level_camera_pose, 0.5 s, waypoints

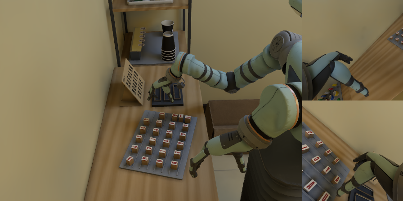R -6 786 1003, 0 100 -1, -97 0 24, 70, tips 13 -10 103, 15 89 104, 3 56 96. L 110 512 410, 0 100 0, 100 0 -3, 81, tips 13 10 103, 18 -89 104, 3 -89 105. Base. Camera 903, -4 62 79, 100 6 0
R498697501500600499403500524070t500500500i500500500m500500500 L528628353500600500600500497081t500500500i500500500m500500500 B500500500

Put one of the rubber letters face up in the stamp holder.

R498697501500600499403500524060i497500500m502480466
